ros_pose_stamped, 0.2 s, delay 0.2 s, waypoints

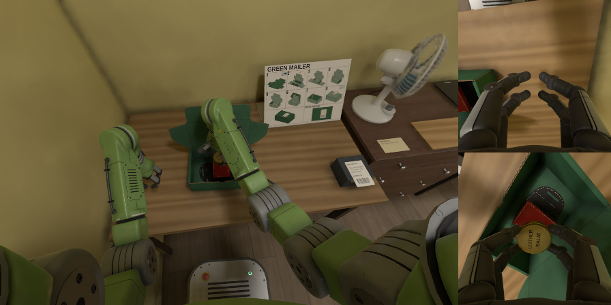R 532 5 131, 0 0 -100, 76 65 0, 43, tips 19 -29 146, 18 29 146, -18 28 146, -18 -29 146. L 440 271 130, -1 1 -100, 6 100 0, 12, tips 18 14 147, 18 -14 147, -18 -14 147, -18 14 147. Base. Camera 103 -4 817, 54 -3 -84, -6 -100 0
right_pose: {position: {x: 0.5317, y: 0.0047, z: 0.1313}, orientation: {x: -0.419, y: -0.908, z: 0.001, w: 0.001}}
right_gripper: {position: 0.0425}
right_thumb: {thumb_x: 0.0186, thumb_y: -0.0294, thumb_z: 0.1457}
right_index: {index_x: 0.0184, index_y: 0.0291, index_z: 0.1460}
right_middle: {middle_x: -0.0184, middle_y: 0.0280, middle_z: 0.1460}
right_ring: {ring_x: -0.0184, ring_y: -0.0291, ring_z: 0.1461}
left_pose: {position: {x: 0.4404, y: 0.2706, z: 0.1298}, orientation: {x: -0.031, y: -1.000, z: -0.003, w: 0.003}}
left_gripper: {position: 0.0125}
left_thumb: {thumb_x: 0.0183, thumb_y: 0.0142, thumb_z: 0.1466}
left_index: {index_x: 0.0184, index_y: -0.0143, index_z: 0.1466}
left_middle: {middle_x: -0.0184, middle_y: -0.0144, middle_z: 0.1468}
left_ring: {ring_x: -0.0184, ring_y: 0.0144, ring_z: 0.1467}
base: {forward: 0.0000, left: 0.0000, turn_left: 0.000}

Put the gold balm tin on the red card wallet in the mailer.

right_pose: {position: {x: 0.5329, y: 0.0052, z: 0.1025}, orientation: {x: -0.419, y: -0.908, z: 0.001, w: 0.001}}
right_gripper: {position: 0.0285}
right_thumb: {thumb_x: 0.0181, thumb_y: -0.0035, thumb_z: 0.1365}
right_index: {index_x: 0.0204, index_y: -0.0099, index_z: 0.1299}
right_middle: {middle_x: -0.0164, middle_y: -0.0091, middle_z: 0.1300}
right_ring: {ring_x: -0.0164, ring_y: 0.0088, ring_z: 0.1291}
left_pose: {position: {x: 0.4408, y: 0.2711, z: 0.1295}, orientation: {x: -0.035, y: -0.999, z: -0.002, w: 0.000}}
left_gripper: {position: 0.0127}
left_thumb: {thumb_x: 0.0183, thumb_y: 0.0143, thumb_z: 0.1473}
left_index: {index_x: 0.0184, index_y: -0.0140, index_z: 0.1467}
left_middle: {middle_x: -0.0184, middle_y: -0.0147, middle_z: 0.1469}
left_ring: {ring_x: -0.0184, ring_y: 0.0141, ring_z: 0.1469}
base: {forward: 0.0002, left: 0.0000, turn_left: 0.000}
